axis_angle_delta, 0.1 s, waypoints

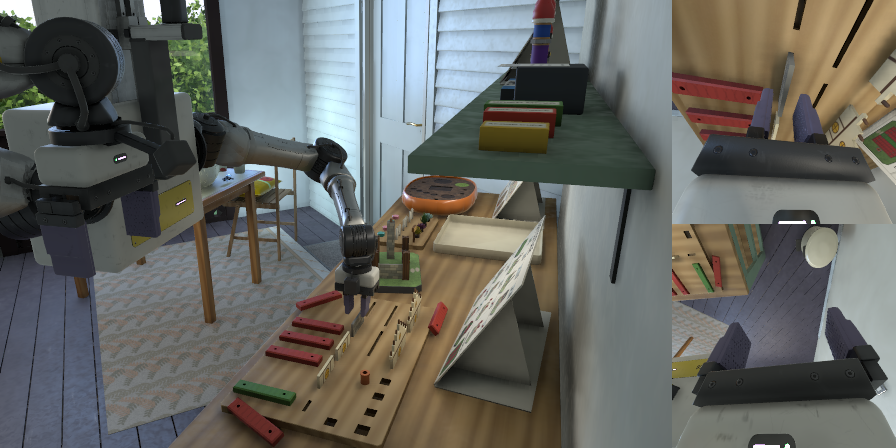R 312 -413 501, 0 0 -100, 0 -100 0, 94. L 399 267 75, -1 0 -100, 100 -10 -1, 28. Base. Camera 664 -821 690, -26 91 -34, 96 27 -2

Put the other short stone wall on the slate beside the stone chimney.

right position: 0.0 0.0 -0.1
left position: 0.0 0.0 -1.5
base: 0.0 0.0 0.0
